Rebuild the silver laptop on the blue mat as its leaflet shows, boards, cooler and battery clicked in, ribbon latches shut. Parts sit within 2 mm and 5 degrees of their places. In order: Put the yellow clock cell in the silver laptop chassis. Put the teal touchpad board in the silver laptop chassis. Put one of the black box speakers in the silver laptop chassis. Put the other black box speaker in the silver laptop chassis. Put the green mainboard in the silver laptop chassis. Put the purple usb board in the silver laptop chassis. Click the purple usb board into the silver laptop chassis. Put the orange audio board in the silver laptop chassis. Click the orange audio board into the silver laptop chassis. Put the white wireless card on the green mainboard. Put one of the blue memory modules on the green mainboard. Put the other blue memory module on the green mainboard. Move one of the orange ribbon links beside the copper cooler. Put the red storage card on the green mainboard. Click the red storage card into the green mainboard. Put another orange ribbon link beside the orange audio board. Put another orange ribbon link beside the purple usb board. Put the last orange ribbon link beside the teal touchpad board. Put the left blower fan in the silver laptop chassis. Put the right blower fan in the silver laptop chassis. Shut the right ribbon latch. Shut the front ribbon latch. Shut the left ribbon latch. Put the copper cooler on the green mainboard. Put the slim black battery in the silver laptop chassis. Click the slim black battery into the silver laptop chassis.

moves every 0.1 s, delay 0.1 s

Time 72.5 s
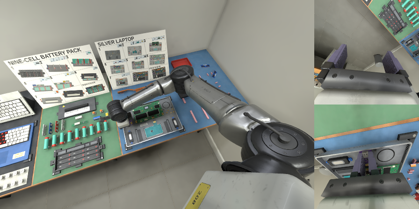C562 R455668308501600501470500595012e529604336 L366572219500600500568500573094e395539144 E452562

hold
hold
hold
R500501500
hold
hold
R500501500500500500510
R500501500500500500505
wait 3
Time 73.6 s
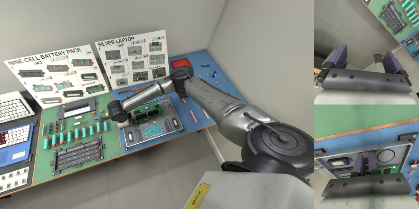C562 R455668308501600501470500595014e529605336 L366572219500600500568500573094e395539144 E452562

hold
hold
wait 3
R506500502500500500520
R511500504500500501500
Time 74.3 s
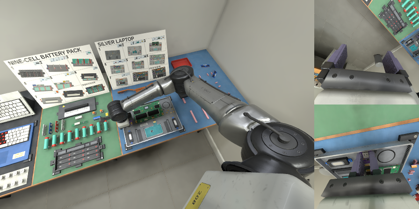C562 R455668308501600501470500595017e529605336 L366572219500600500568500573094e395539144 E452562

R509500503
hold
R500500499
hold
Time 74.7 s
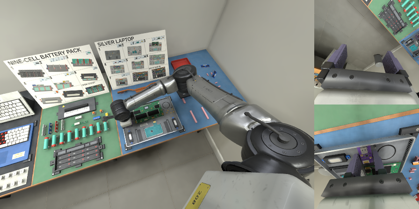C562 R458668309500600501470499595037e532604337 L366572219500600500568500573094e395539144 E452562

R500501500
R500503501
R500504500
R500503500
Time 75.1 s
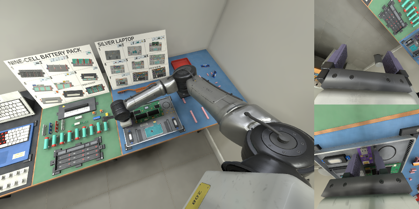C562 R458669309500600501470499595037e532605337 L366572219500600500568500573094e395539144 E452562

hold
R500501500
R500500500500500500483
hold
R500500500
hold
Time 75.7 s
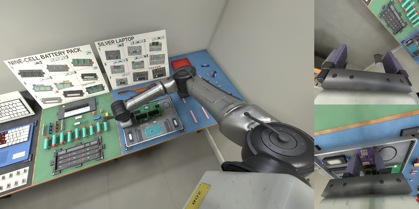C562 R458670309500600501470499595037e533605337 L366572219500600500568500573094e395539144 E452562

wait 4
R500503500
R500505500
R500507500
R500510500
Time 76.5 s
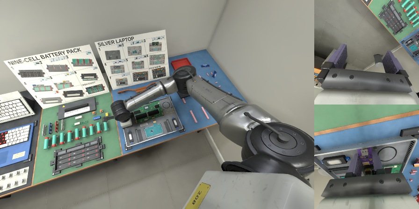C562 R458670309500600500470500595029e532605337 L366572219500600500568500573094e395539144 E452562

R501511500
hold
R500511501
hold
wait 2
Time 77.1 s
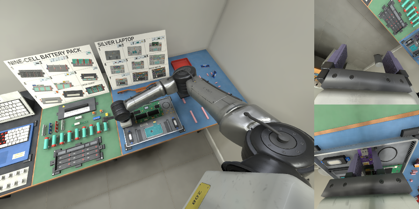C562 R458670308500600500470500595029e532605337 L366572219500600500568500573094e395539143 E452562

R500505501e499499501
R501501501
R500500501
R500500501501500500510
R500500501501500500504
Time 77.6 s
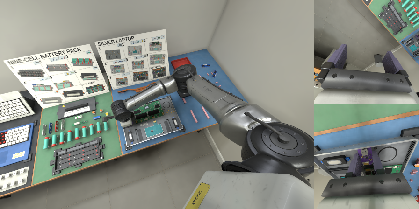C562 R458669309500600500470500595029e532604337 L366571219500600500568500573094e395539144 E452562

hold
hold
hold
hold
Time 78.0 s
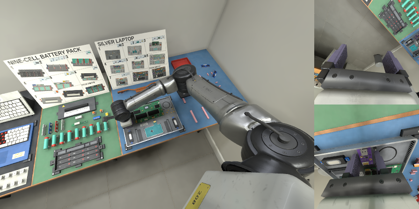C562 R458670309500600501470499595038e532604337 L366571219500600500568500573094e395539144 E452562

hold
hold
R500488500
R503477501
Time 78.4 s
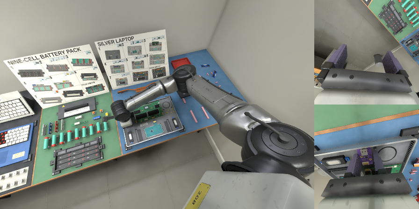C562 R458669309500600501470499595033e532604337 L366571219500600500568500573094e395539144 E452562

R515471507500504500500
R532475514500509500497
R548483521499514500500
R558491525499517500500
